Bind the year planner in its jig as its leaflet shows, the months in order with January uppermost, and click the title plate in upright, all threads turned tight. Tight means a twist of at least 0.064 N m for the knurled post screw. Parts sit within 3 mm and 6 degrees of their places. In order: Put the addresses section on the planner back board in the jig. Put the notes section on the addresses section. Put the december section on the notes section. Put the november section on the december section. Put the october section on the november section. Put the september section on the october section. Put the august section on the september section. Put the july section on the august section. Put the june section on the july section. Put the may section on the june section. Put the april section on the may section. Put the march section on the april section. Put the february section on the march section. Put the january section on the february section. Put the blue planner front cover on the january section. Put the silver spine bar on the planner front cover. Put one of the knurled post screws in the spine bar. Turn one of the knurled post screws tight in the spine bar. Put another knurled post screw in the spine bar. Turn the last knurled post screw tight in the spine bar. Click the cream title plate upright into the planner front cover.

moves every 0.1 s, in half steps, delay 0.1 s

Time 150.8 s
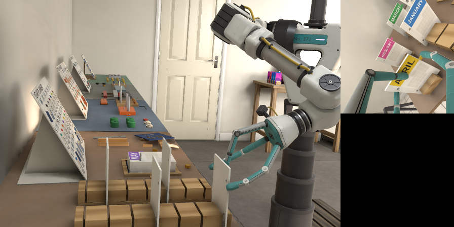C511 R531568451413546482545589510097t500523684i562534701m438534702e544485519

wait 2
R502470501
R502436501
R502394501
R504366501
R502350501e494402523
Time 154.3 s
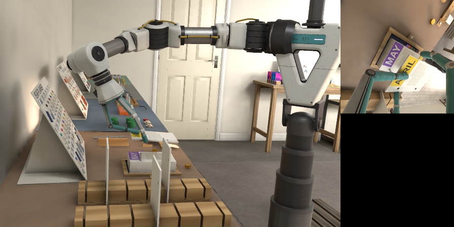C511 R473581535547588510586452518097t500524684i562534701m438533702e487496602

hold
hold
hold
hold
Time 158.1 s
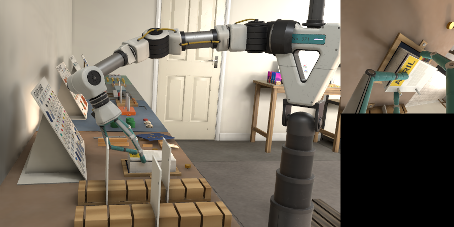C511 R473597536548588509585452519097t500523684i562534701m438533702e487502599

Ri508504499m492505499
Ri507504499m493505499
Ri505504499m495504499
Rm498503499
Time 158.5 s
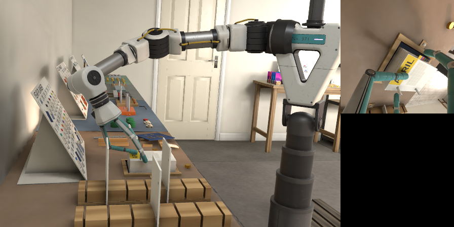C511 R473596536548588509585452519111t500523684i571539700m429539701e487502599

hold
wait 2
R503454497499500504500
R501412489499500509500
R499386475494500523500
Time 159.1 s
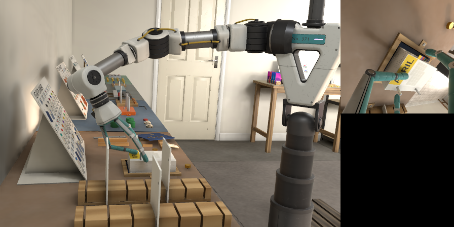C511 R473595536547588509586452519114t500523684i572541700m428541700e487501600

R500386465494500533500
R499398454492500542500
R497408451491502545500
R497416449491502545500
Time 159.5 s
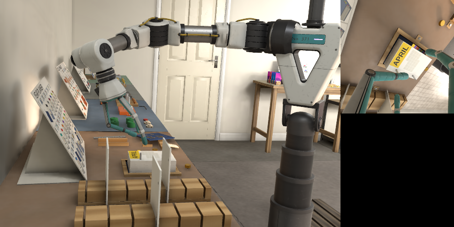C511 R471578530532595505592467521114t500523684i572541700m428541700e486491605

R497418449491502547500e504448505
R499424448491500547500e505450494
R502430445489500547500
R504440444489500547500
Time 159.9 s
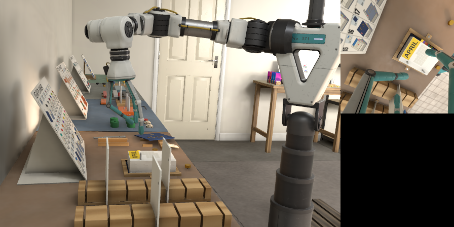C511 R468565521506600500598494521114t500523684i572541700m428541700e487482607

R503446443489500547500
R505458440491500547500
R506466438491500547500
R509474434491500547500
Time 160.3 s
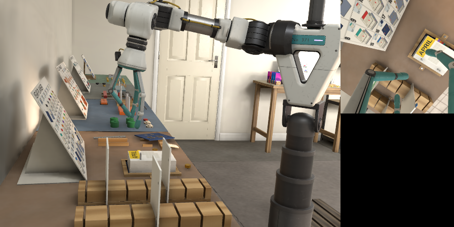C511 R466556511479598495596521520114t500523684i572541700m428541700e488475604

R509482434489500547500
R509488433489500547500
R510496432489500547500
R510500430491500547500
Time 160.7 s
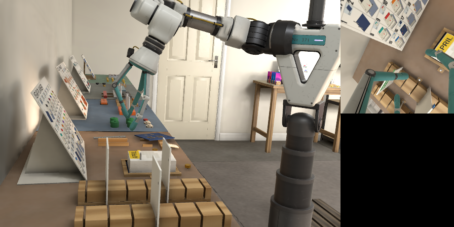C511 R465553500454588490586547518114t500523684i572541700m428541700e490471594

R512502429489502547500e524490409
R512502429489500547500e529490405
R512504429489500547500e534500400
R512506429489500547500
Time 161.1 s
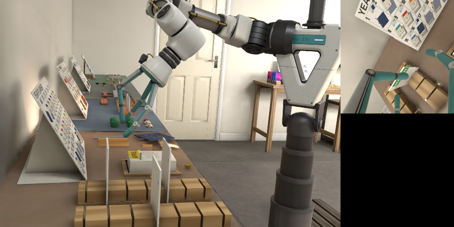C511 R465552488432572486571569515114t500523684i572541700m428541700e494469579

R511506434491500545500
R509502453494500533500
R507500475
hold
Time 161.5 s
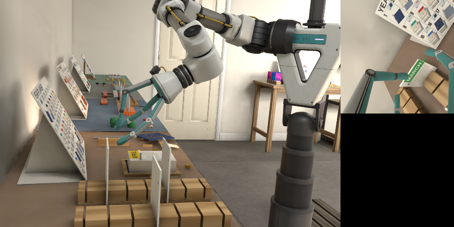C511 R465552477417553483552585511114t500523684i572541700m428541700e500470563

hold
hold
hold
Ri497498500m502499500
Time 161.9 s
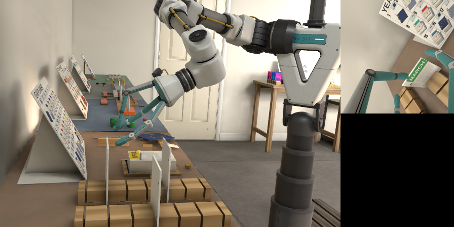C511 R465552476415550483549587510111t500523684i570540700m429541700e501471561

hold
Ri497498500m502499500
Rm502499499
Ri499500500m502499499
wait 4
R500526500
R498556499
R494582500
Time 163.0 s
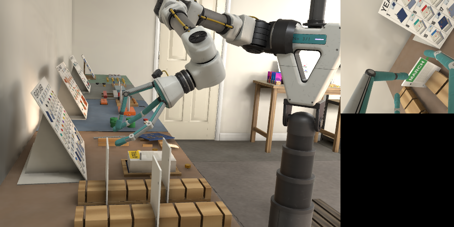C511 R465554476415550483549587510108t500523684i568539700m432539699e501471561

R491586499
R482570497e502542485
R478550496
R480526496
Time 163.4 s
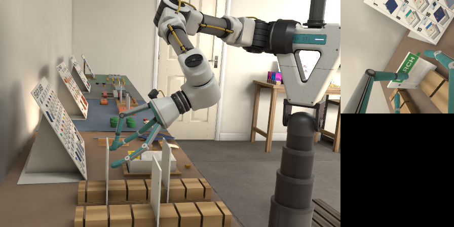C511 R462568475415550483549587510108t500523684i568539700m432539699e501480558

hold
R498502501
hold
hold
Ri494497501m507496501
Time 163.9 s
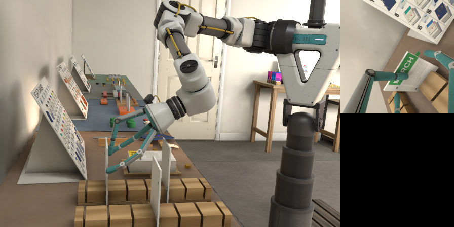C511 R460570475415550483549587510108t500523684i568539700m432539699e501482557

Ri489494502m511494502
Ri489494502m511494502
Ri489494501m511494501
Ri489494501m511494501
